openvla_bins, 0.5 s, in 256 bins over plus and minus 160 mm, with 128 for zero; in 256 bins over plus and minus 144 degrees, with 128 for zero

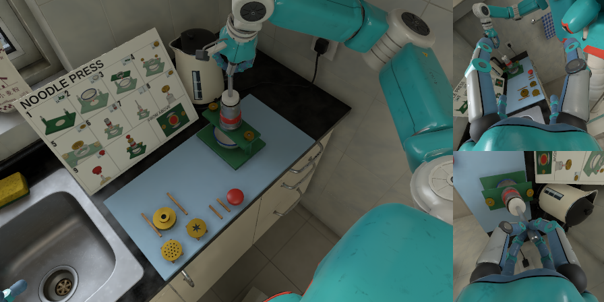R 9 -191 691, -16 29 94, 17 -93 31, 7, tips 0 -8 122, 10 0 122, 0 12 122, -10 0 123. L -247 221 374, 80 -42 43, 59 41 -69, 126, tips 0 73 123, 73 0 123, 0 -73 123, -73 0 123. Base. Camera 771, -1 -55 -83

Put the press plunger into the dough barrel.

128 146 154 128 128 128 0 128 128 128 128 128 128 128 128 128 128 128 128 128 128 128 128 128 128 255 128 128 128 128 128 128 128 128 128 128 128 128 128 128 128
